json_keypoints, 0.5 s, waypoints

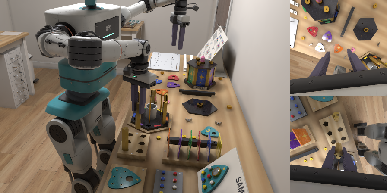R 342 -119 149, 0 -1 -100, -97 26 0, 25. L 350 390 287, -1 0 -100, 69 -72 0, 61. Base. Camera 691 -968 683, -31 83 -46, 93 37 4
{"right": {"points": [341.2, -118.4, 268.7, 363.2, -125.0, 148.8, 320.0, -113.4, 148.6]}, "left": {"points": [351.0, 390.1, 407.3, 378.4, 360.8, 287.2, 322.2, 419.1, 287.4]}, "base": [0.0, 0.0, 0.000]}

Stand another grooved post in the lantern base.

{"right": {"points": [290.0, -20.0, 256.2, 303.4, -33.3, 136.1, 275.5, -6.4, 136.3]}, "left": {"points": [350.8, 390.0, 407.0, 378.2, 360.6, 286.9, 322.0, 419.0, 287.1]}}
